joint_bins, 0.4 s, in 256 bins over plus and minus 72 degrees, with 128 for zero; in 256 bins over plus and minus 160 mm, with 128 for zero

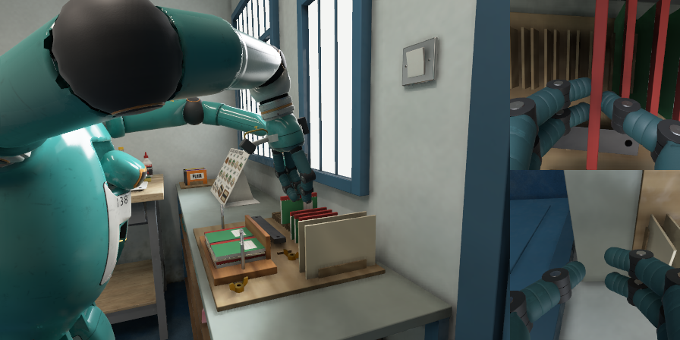R joints 85 71 -60 108 85 -88 -38, 496 -243 266, 27 0 -96, -6 100 -2, 15, tips 0 -17 145, 12 16 146, -12 16 146. L joints 100 40 -100 59 -79 61 -48, 652 174 152, 26 0 -97, 5 -100 1, 3, tips 0 11 145, 12 -9 146, -12 -9 146. Torso joints 484. Base. Camera 286 -734 392, 24 96 -15, 97 -25 -4

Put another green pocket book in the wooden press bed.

127 127 128 127 128 128 128 32 128 128 128 128 128 128 128 128 128 146 144 124 160 128 135 156 0 128 128 128 128 128 128 128 128 128 129 128 128 128
